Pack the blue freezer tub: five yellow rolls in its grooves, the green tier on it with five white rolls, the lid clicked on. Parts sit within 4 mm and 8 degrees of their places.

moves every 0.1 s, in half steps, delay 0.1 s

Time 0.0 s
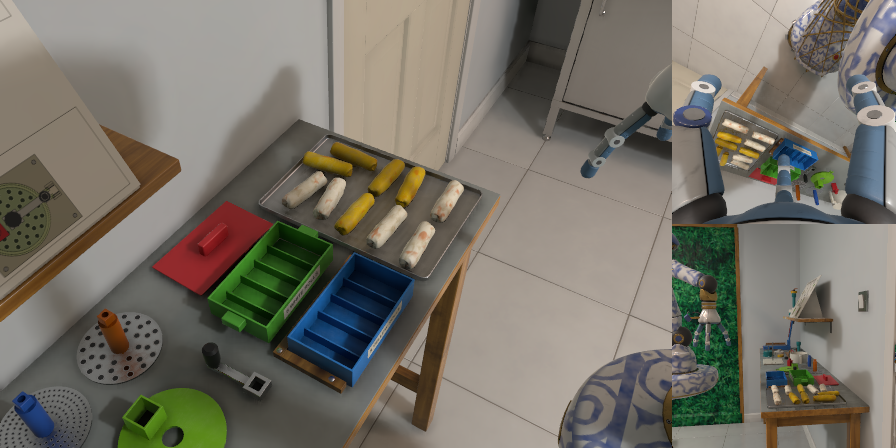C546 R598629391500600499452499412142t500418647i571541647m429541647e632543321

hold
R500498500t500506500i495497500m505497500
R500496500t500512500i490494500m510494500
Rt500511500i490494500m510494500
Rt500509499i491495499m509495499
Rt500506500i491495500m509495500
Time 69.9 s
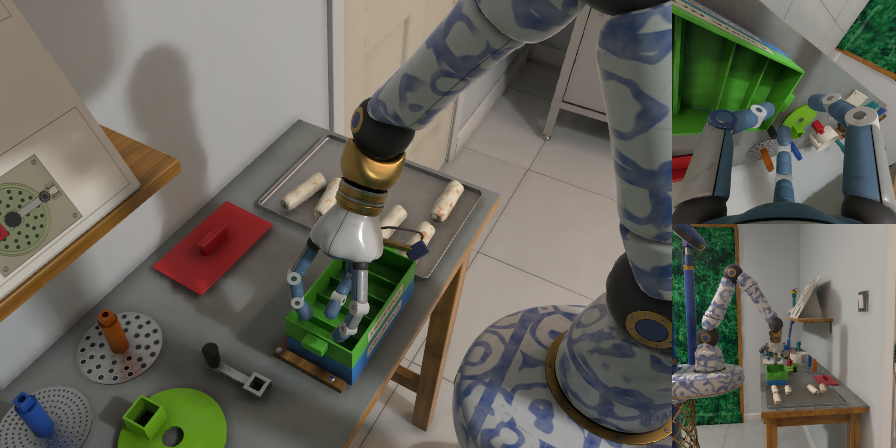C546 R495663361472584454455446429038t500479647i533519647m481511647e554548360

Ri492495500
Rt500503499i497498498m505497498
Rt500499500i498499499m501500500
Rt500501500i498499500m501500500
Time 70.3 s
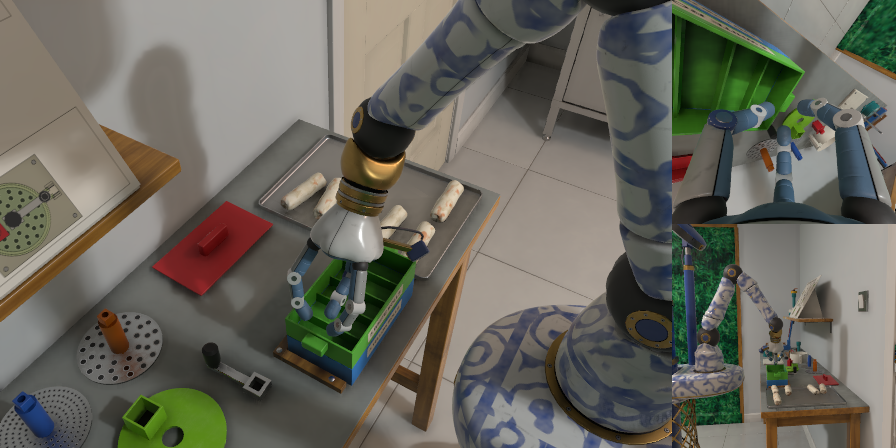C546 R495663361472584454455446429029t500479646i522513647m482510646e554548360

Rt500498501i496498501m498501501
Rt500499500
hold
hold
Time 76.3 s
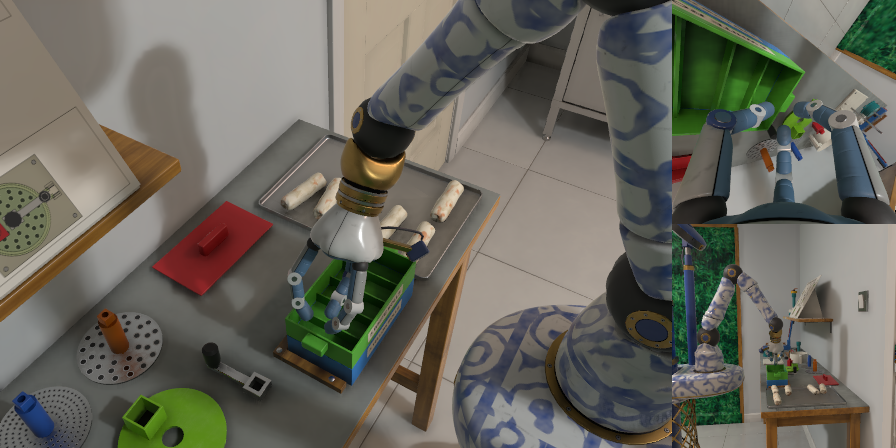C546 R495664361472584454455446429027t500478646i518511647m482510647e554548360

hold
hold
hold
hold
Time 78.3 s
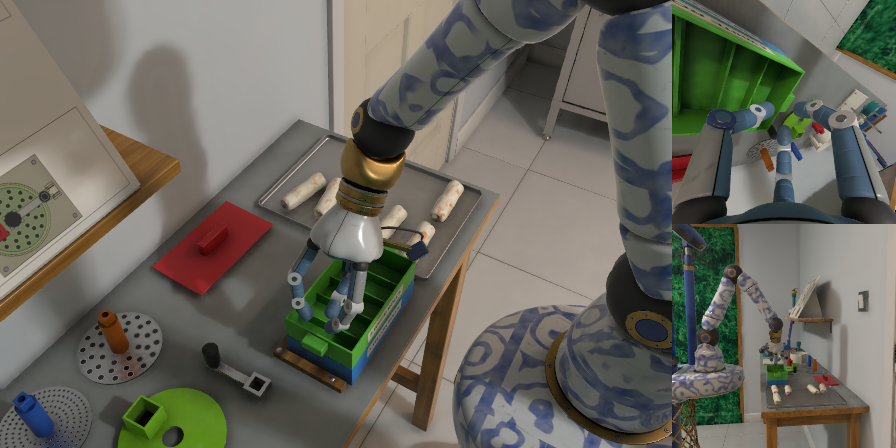C546 R495664361472584454455446429027t500478646i518511647m482510647e554548360

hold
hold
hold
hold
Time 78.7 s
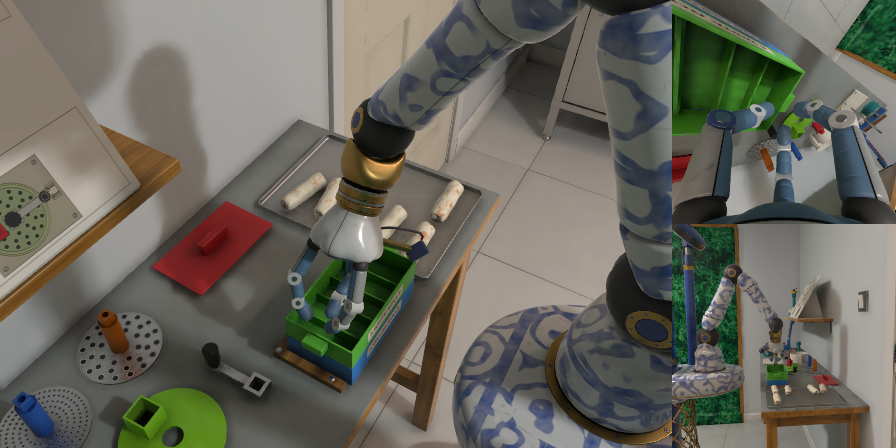C546 R495664361472584454455446429027t500478646i518511647m482510647e554548360

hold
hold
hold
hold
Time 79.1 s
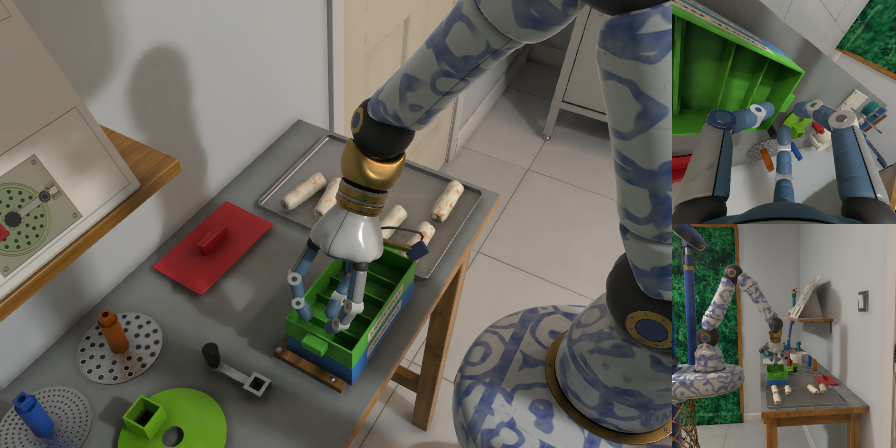C546 R495664361472584454455446429027t500478646i518511647m482510647e554548360

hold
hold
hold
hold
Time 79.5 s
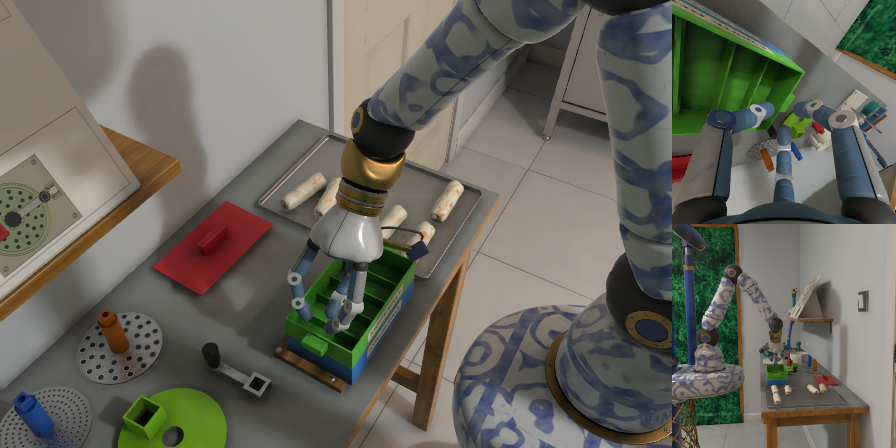C546 R495664361472584454455446429027t500478646i518511647m482510647e554548360

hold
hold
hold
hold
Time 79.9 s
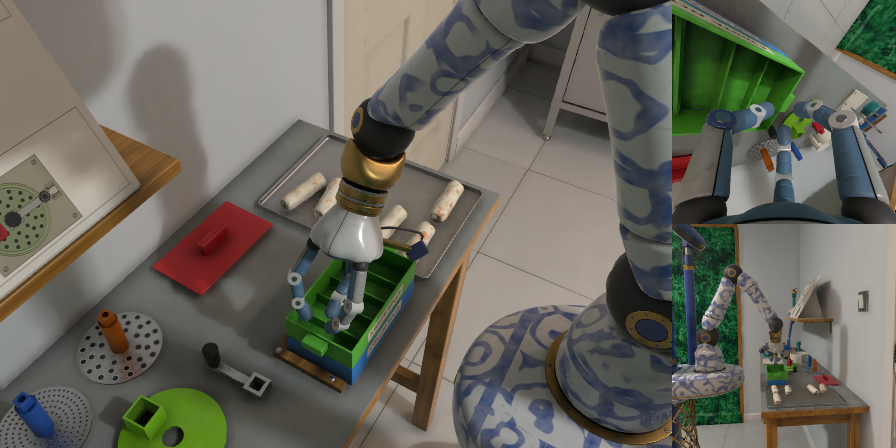C546 R495664361472584454455446429027t500478646i518511647m482510647e554548360

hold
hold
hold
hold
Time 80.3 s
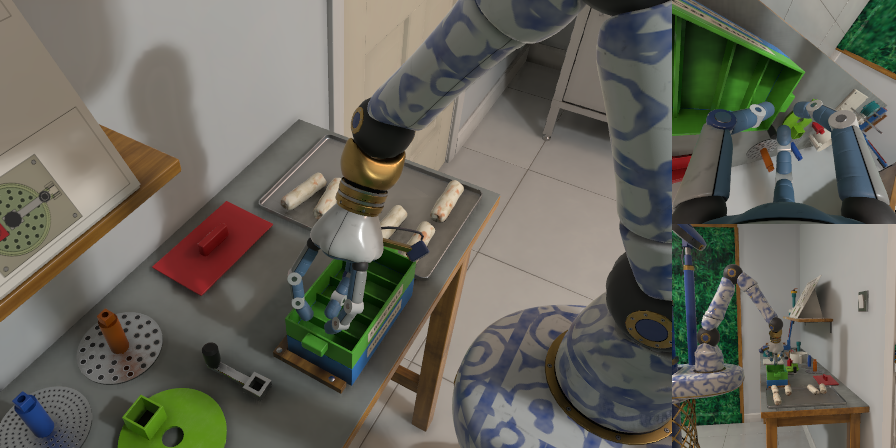C546 R495664361472584454455446429027t500478646i518511647m482510647e554548360

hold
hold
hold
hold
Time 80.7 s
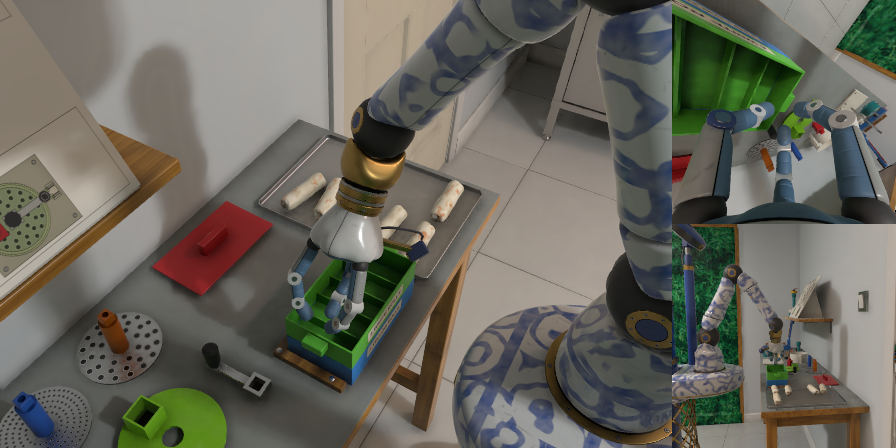C546 R495664361472584454455446429027t500478646i518511647m482510647e554548360

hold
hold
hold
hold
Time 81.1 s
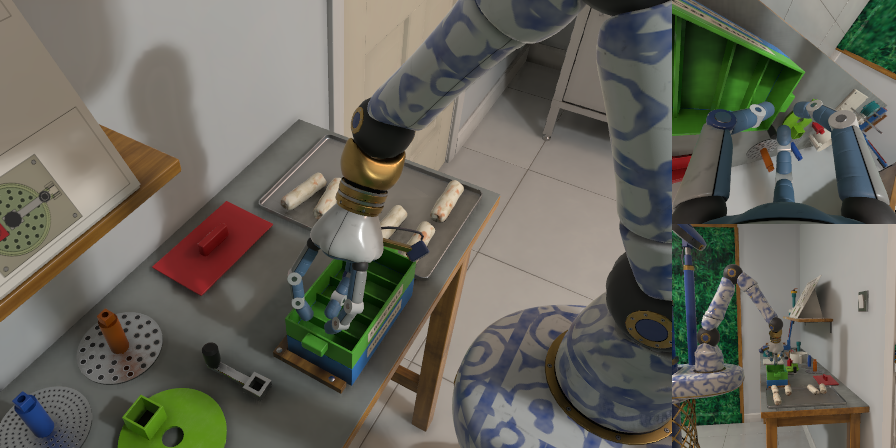C546 R495664361472584454455446429027t500478646i518511647m482510647e554548360

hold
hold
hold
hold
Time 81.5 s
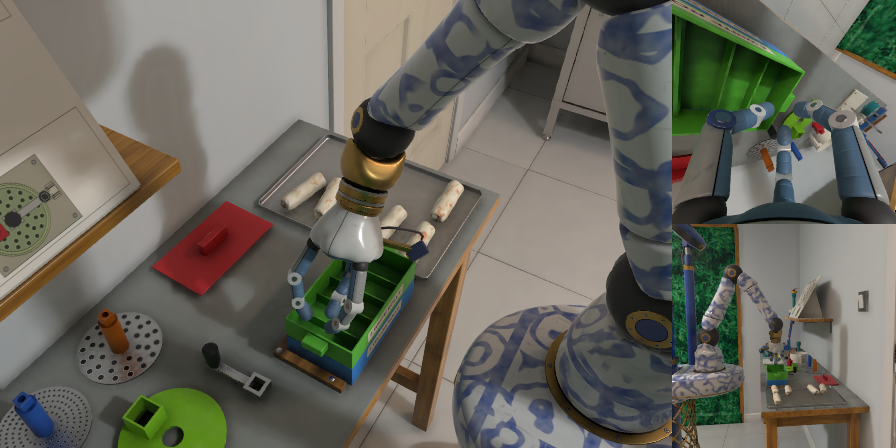C546 R495664361472584454455446429027t500478646i518511647m482510647e554548360

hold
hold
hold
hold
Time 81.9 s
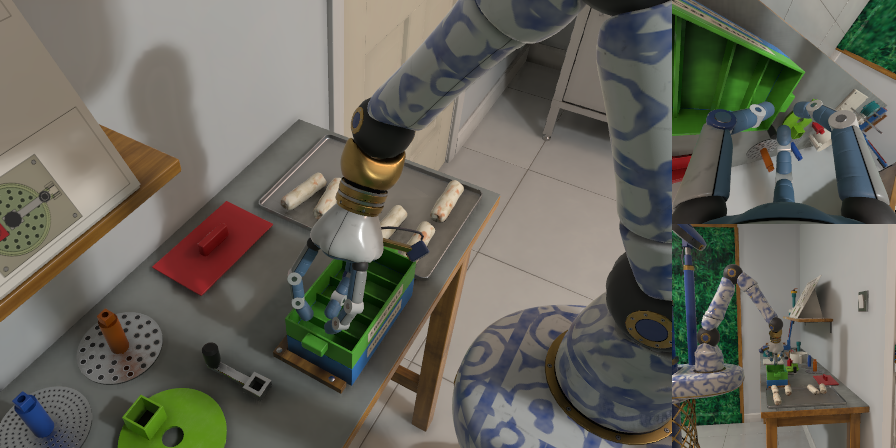C546 R495664361472584454455446429027t500478646i518511647m482510647e554548360

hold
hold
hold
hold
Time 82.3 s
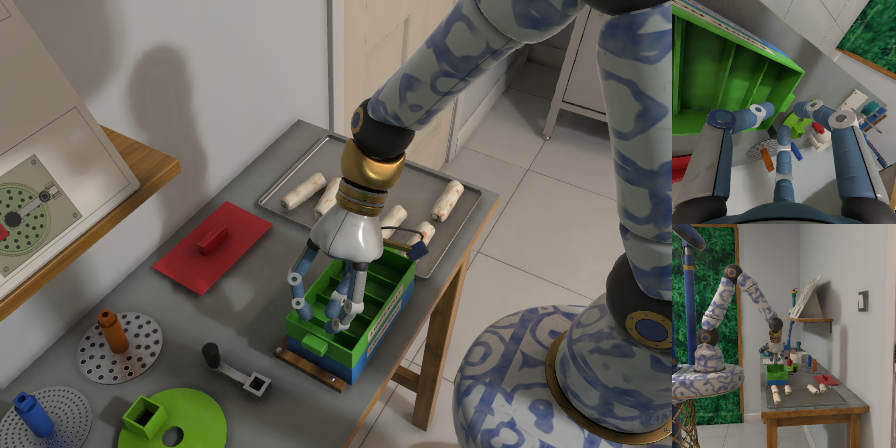C546 R495664361472584454455446429027t500478646i518511647m482510647e554548360

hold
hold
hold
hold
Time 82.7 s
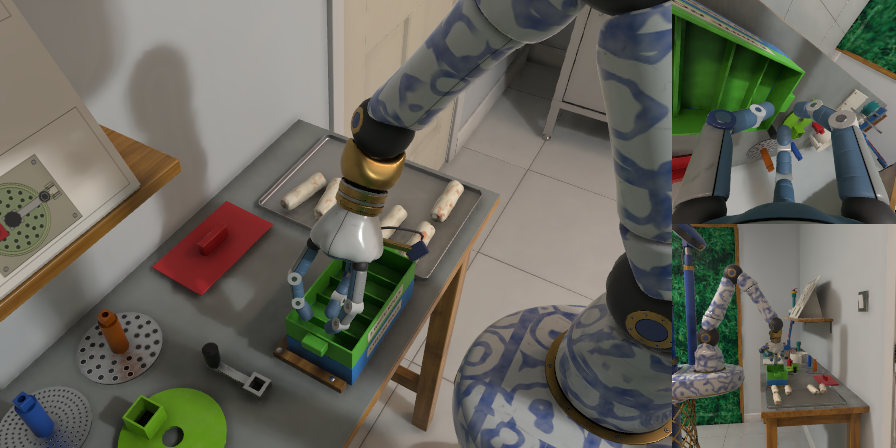C546 R495664361472584454455446429027t500478646i518511647m482510647e554548360

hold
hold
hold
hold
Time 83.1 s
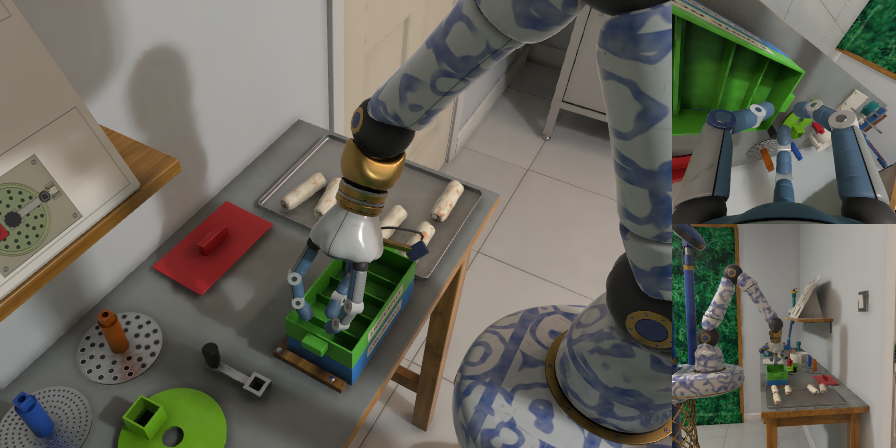C546 R495664361472584454455446429027t500478646i518511647m482510647e554548360

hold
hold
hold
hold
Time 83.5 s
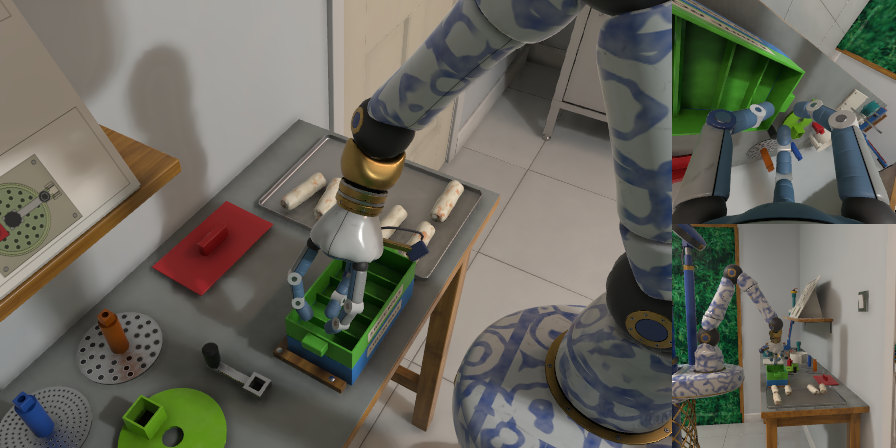C546 R495664361472584454455446429027t500478646i518511647m482510647e554548360

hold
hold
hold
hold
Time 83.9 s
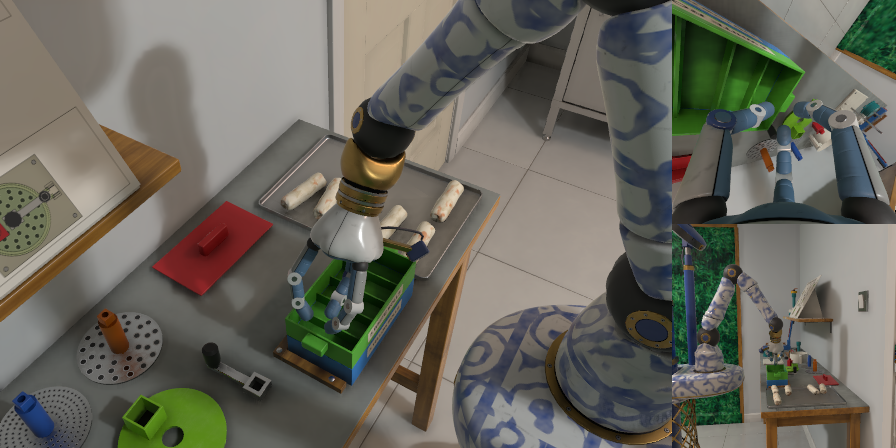C546 R495664361472584454455446429027t500478646i518511647m482510647e554548360

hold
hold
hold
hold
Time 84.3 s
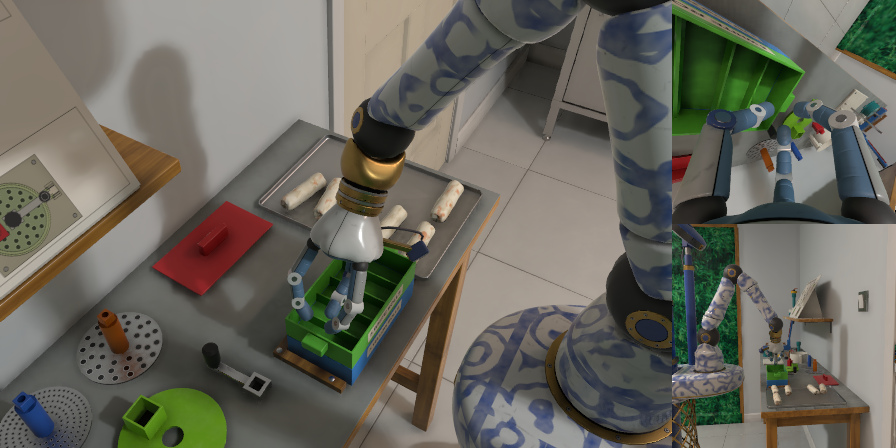C546 R495664361472584454455446429027t500478646i518511647m482510647e554548360

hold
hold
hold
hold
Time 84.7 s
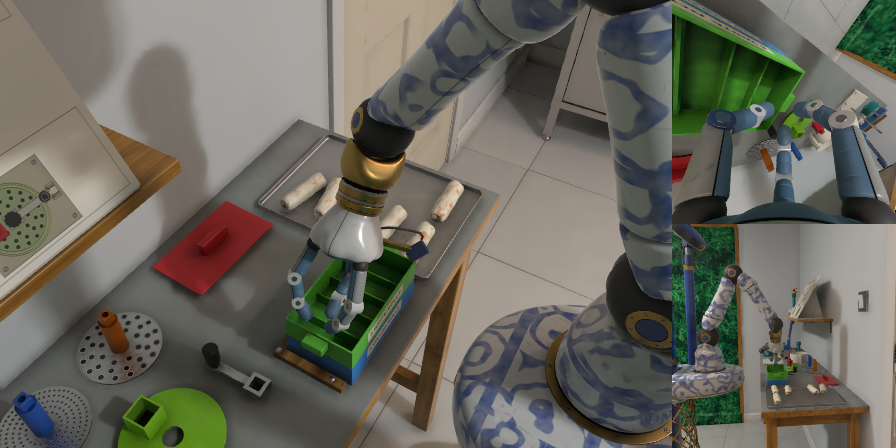C546 R495664361472584454455446429027t500478646i518511647m482510647e554548360

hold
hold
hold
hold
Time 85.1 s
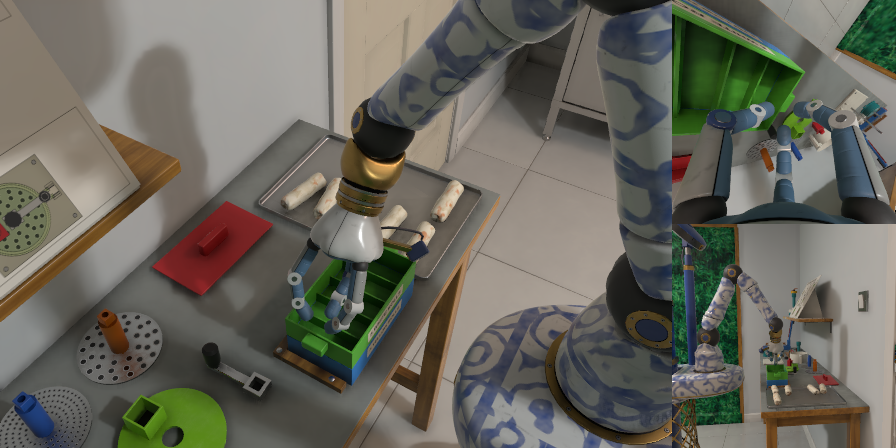C546 R495664361472584454455446429027t500478646i518511647m482510647e554548360

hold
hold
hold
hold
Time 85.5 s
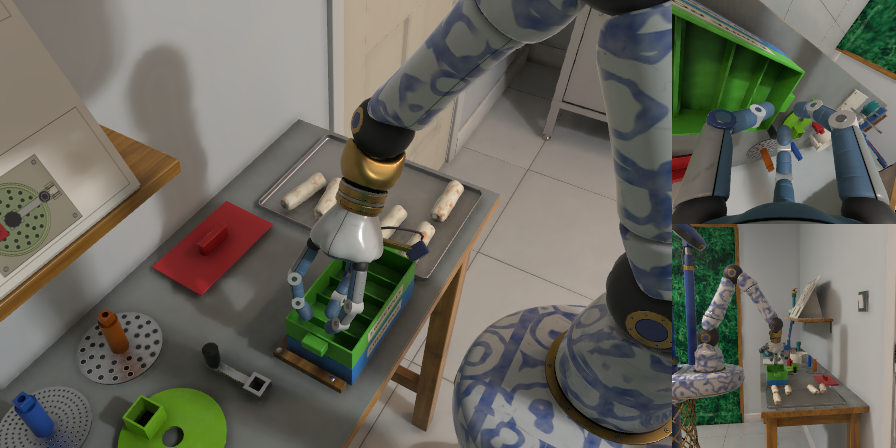C546 R495664361472584454455446429027t500478646i518511647m482510647e554548360

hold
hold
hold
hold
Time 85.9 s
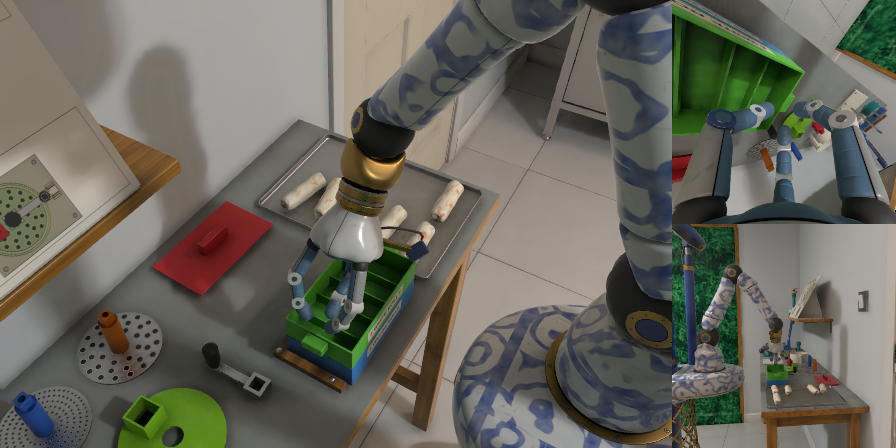C546 R495664361472584454455446429027t500478646i518511647m482510647e554548360

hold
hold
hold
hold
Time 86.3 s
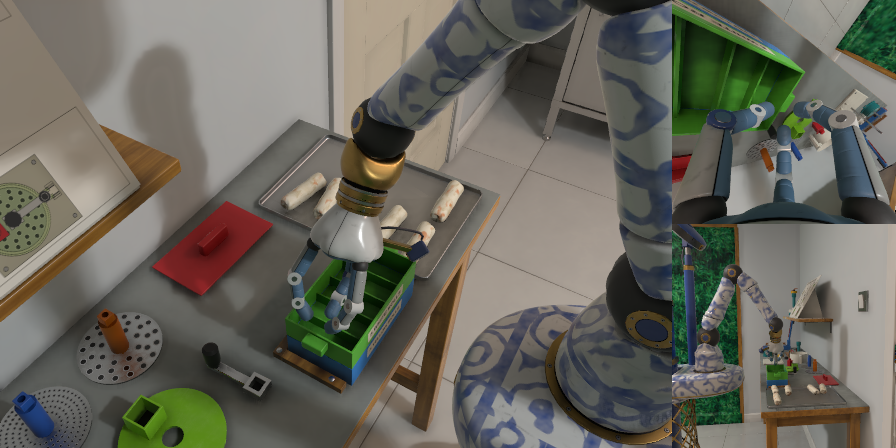C546 R495664361472584454455446429027t500478646i518511647m482510647e554548360

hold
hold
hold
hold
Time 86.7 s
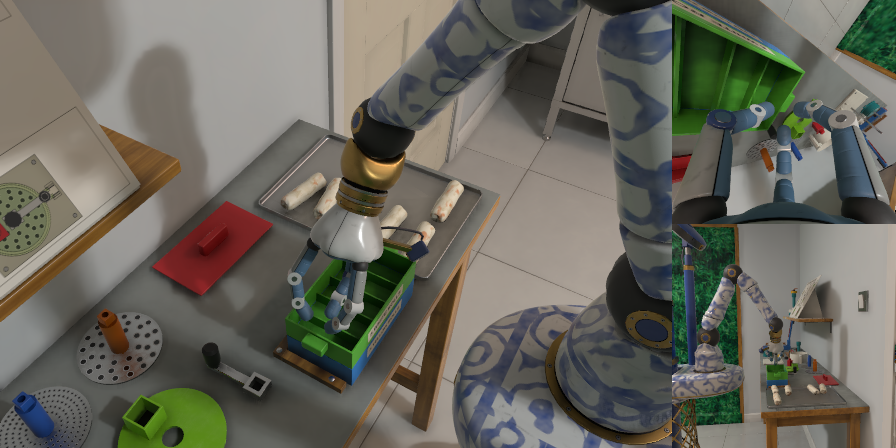C546 R495664361472584454455446429027t500478646i518511647m482510647e554548360

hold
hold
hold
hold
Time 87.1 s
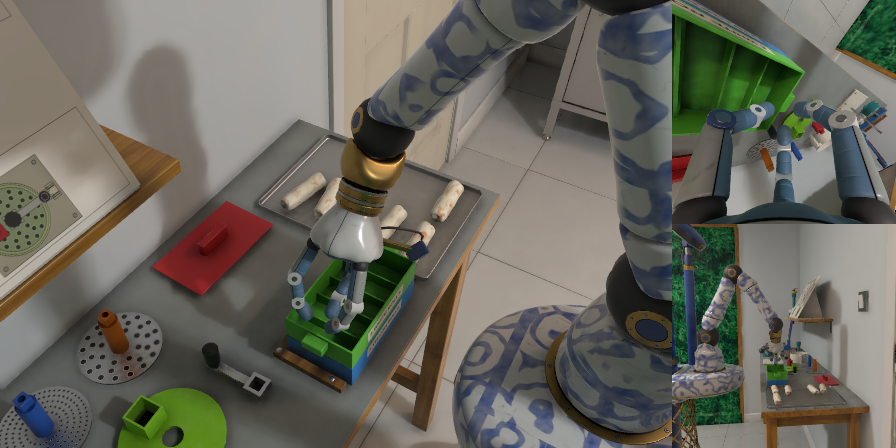C546 R495664361472584454455446429027t500478646i518511647m482510647e554548360

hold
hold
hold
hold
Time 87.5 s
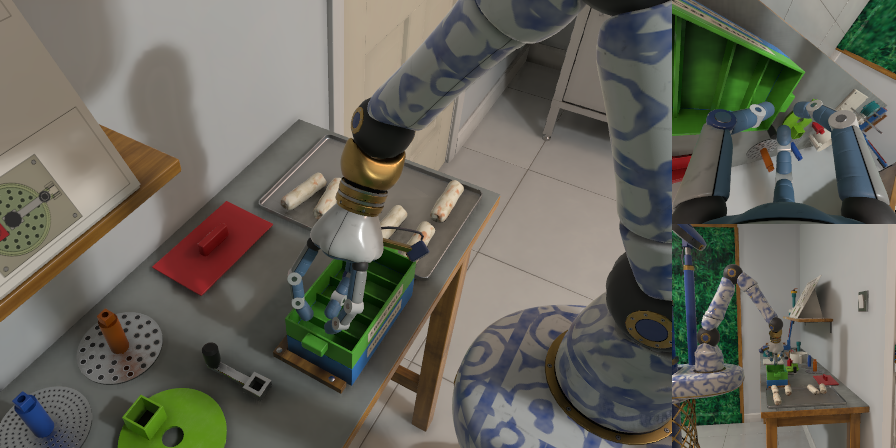C546 R495664361472584454455446429027t500478646i518511647m482510647e554548360

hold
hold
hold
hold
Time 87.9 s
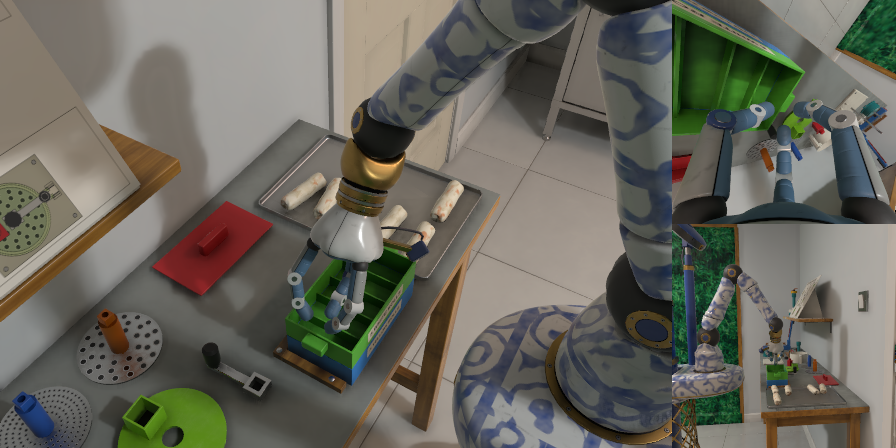C546 R495664361472584454455446429027t500478646i518511647m482510647e554548360

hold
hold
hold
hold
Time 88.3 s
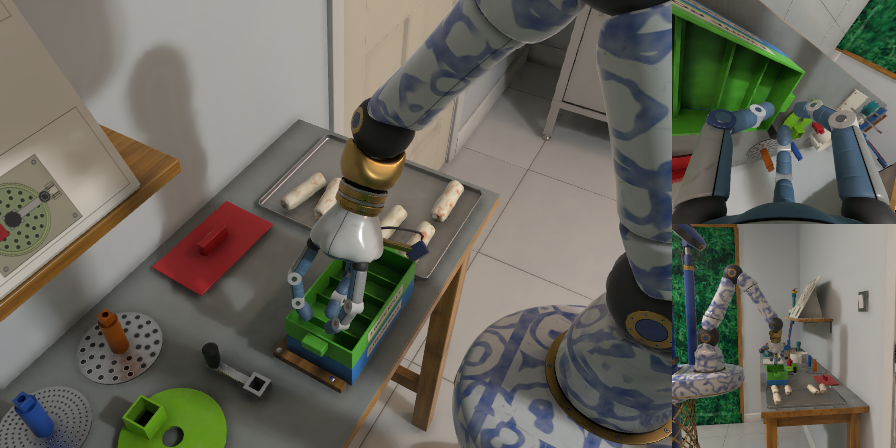C546 R495664361472584454455446429027t500478646i518511647m482510647e554548360

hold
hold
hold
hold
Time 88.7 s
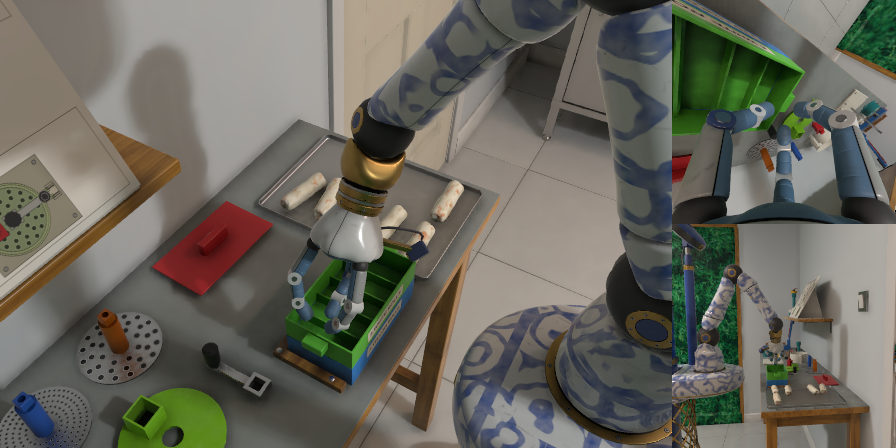C546 R495664361472584454455446429027t500478646i518511647m482510647e554548360

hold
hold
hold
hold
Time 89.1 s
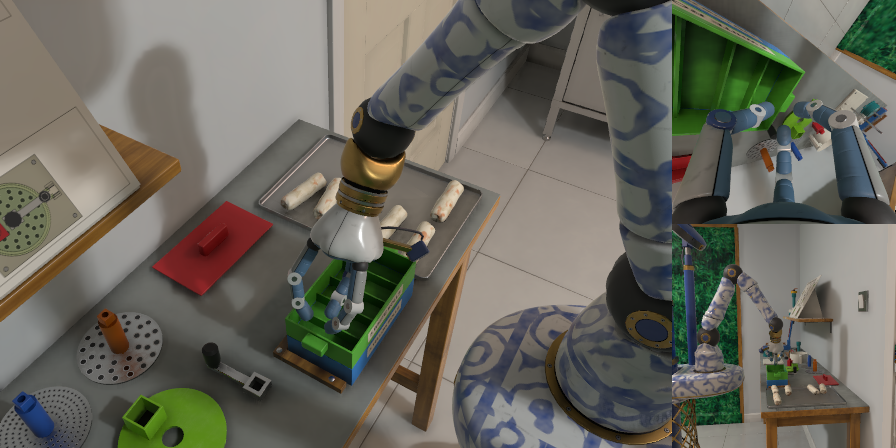C546 R495664361472584454455446429027t500478646i518511647m482510647e554548360

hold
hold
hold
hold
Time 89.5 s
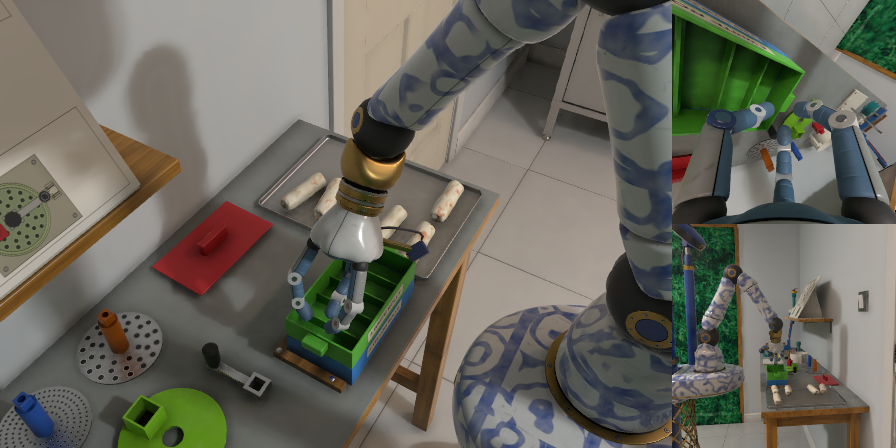C546 R495664361472584454455446429027t500478646i518511647m482510647e554548360

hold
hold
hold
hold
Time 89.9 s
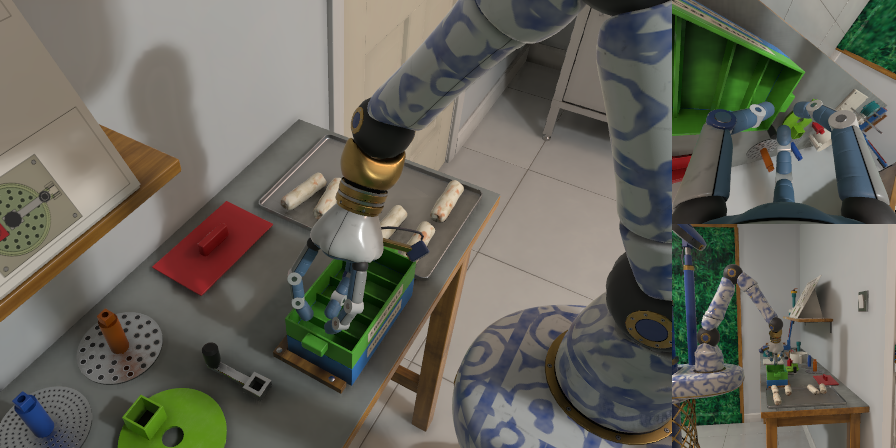C546 R495664361472584454455446429027t500478646i518511647m482510647e554548360

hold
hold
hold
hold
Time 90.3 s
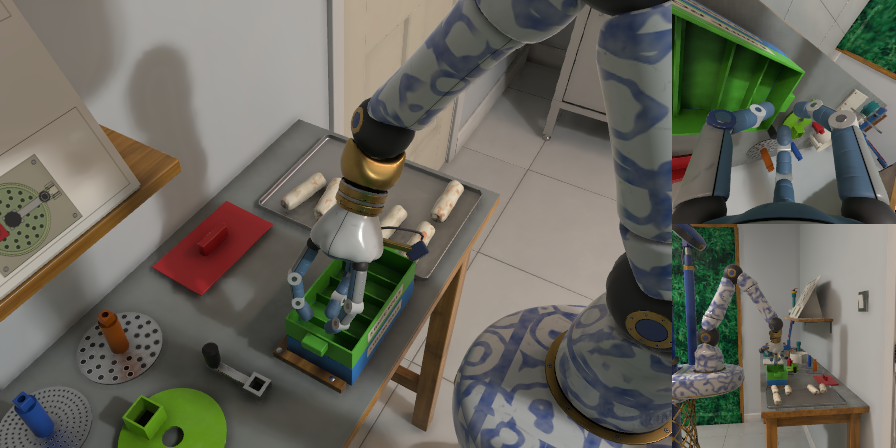C546 R495664361472584454455446429027t500478646i518511647m482510647e554548360

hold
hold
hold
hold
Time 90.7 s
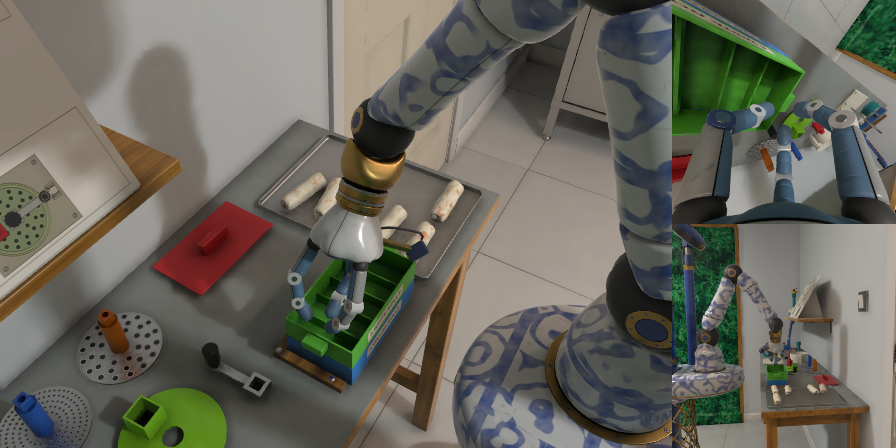C546 R495664361472584454455446429027t500478646i518511647m482510647e554548360

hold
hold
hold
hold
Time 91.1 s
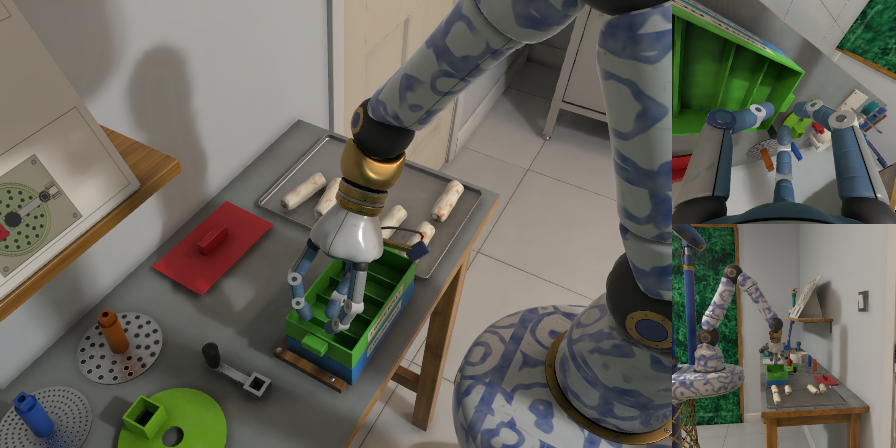C546 R495664361472584454455446429027t500478646i518511647m482510647e554548360

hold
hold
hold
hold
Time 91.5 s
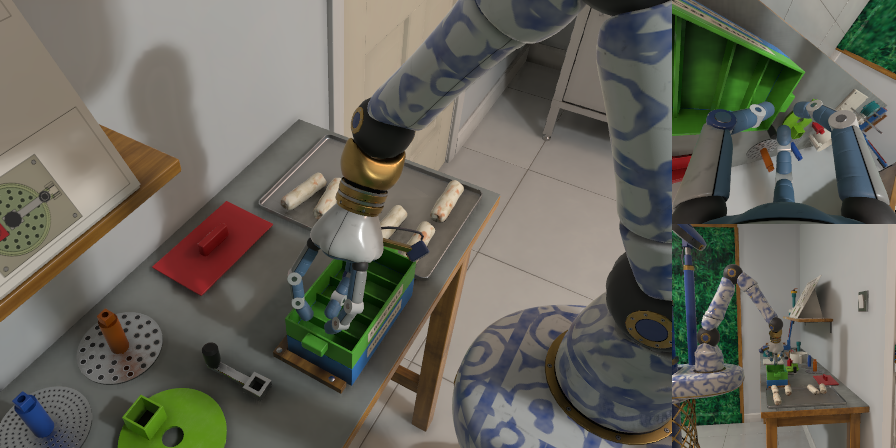C546 R495664361472584454455446429027t500478646i518511647m482510647e554548360

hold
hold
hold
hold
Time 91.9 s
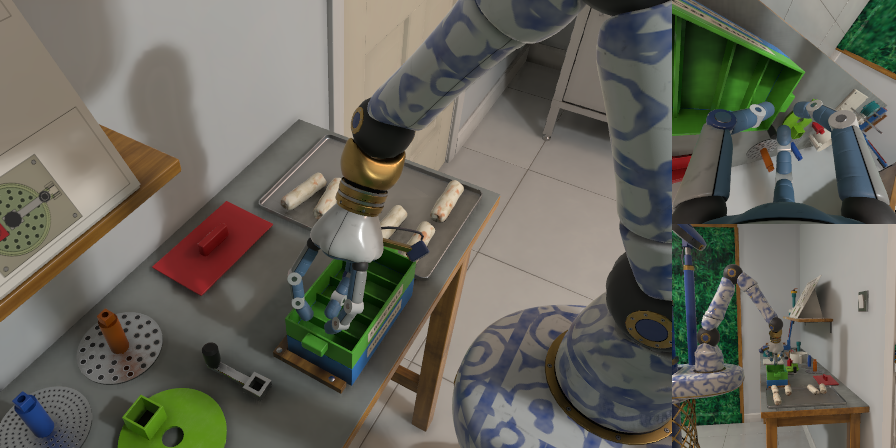C546 R495664361472584454455446429027t500478646i518511647m482510647e554548360

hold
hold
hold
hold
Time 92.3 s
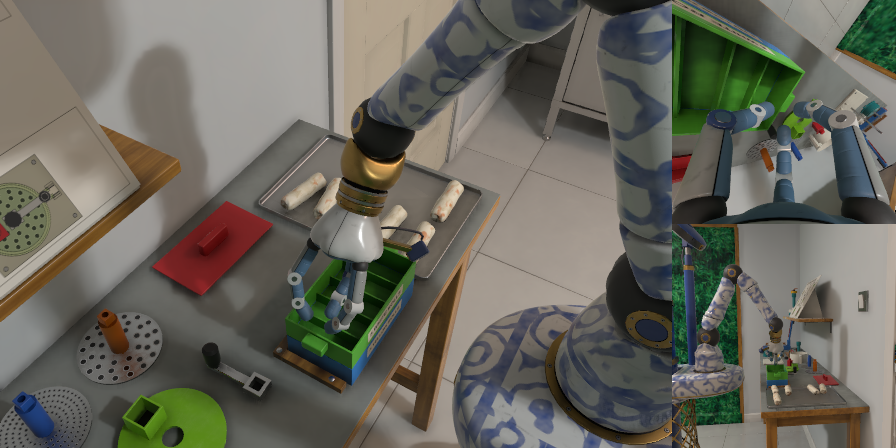C546 R495664361472584454455446429027t500478646i518511647m482510647e554548360

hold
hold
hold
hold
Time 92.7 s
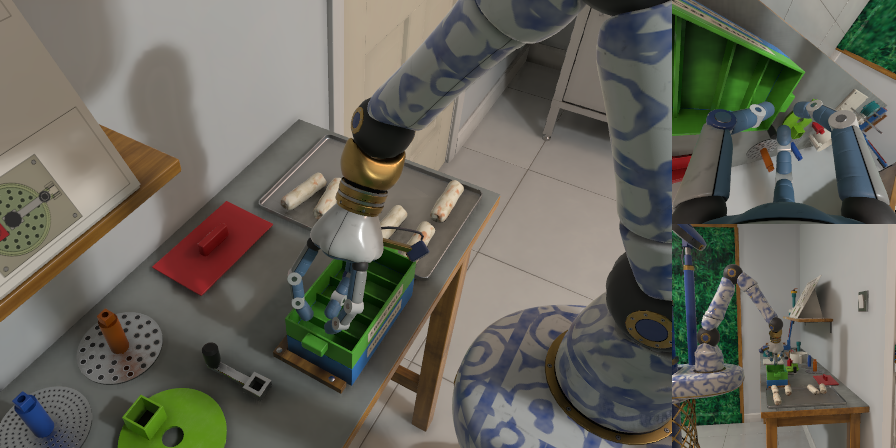C546 R495664361472584454455446429027t500478646i518511647m482510647e554548360

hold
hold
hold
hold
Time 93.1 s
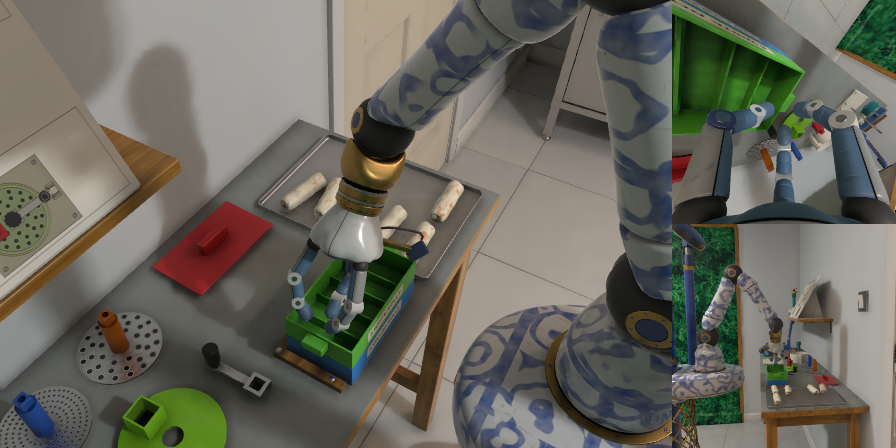C546 R495664361472584454455446429027t500478646i518511647m482510647e554548360

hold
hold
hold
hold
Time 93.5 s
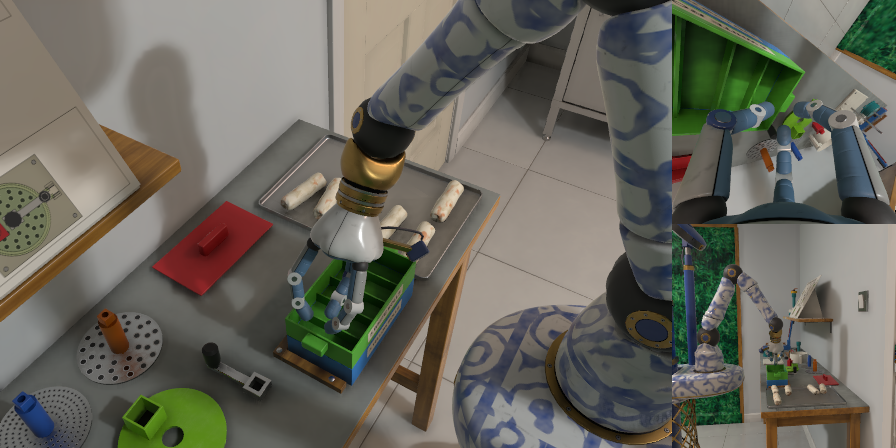C546 R495664361472584454455446429027t500478646i518511647m482510647e554548360

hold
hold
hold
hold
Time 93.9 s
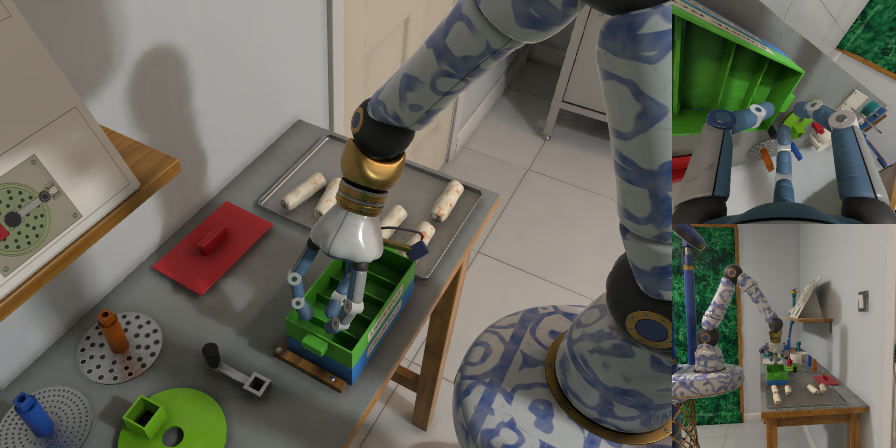C546 R495664361472584454455446429027t500478646i518511647m482510647e554548360

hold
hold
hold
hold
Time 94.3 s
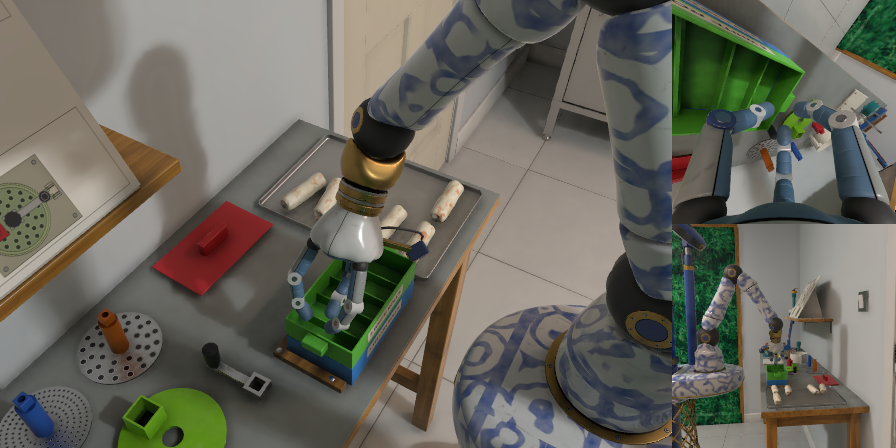C546 R495664361472584454455446429027t500478646i518511647m482510647e554548360

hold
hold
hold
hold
